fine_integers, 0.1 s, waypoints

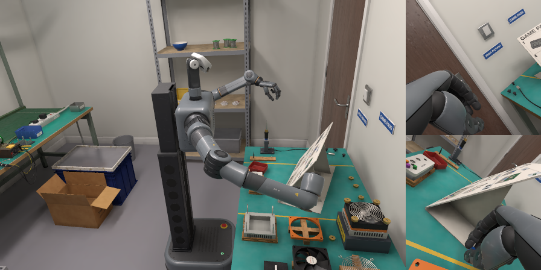R 544 -411 90, 3 8 -100, 28 96 8, 1, tips 17 38 123, 24 55 124, 6 56 124, -14 43 57. L 499 420 269, 37 -22 -90, -86 28 -43, 13, tips 17 -32 124, 25 -62 125, 6 -62 125, -13 -40 67. Base. Camera 279 -1417 910, -13 89 -44, 99 11 -8
54425,-41131,8991,4390,30899,1271,102,1698,3804,12307,2419,5474,12419,560,5637,12439,-1357,4305,5661,49901,42036,26914,-16803,23620,-6052,1282,1702,-3229,12397,2482,-6168,12509,560,-6154,12491,-1307,-3988,6692,0,0,0

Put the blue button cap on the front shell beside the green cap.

47564,-41856,10297,3651,31094,1383,0,1693,4711,12011,2419,5074,12319,560,5231,12253,-1338,4315,5663,49915,42013,26924,-16798,23605,-6034,1343,1703,-3188,12301,2443,-6146,12427,560,-6112,12442,-1309,-3988,6703,1,0,3
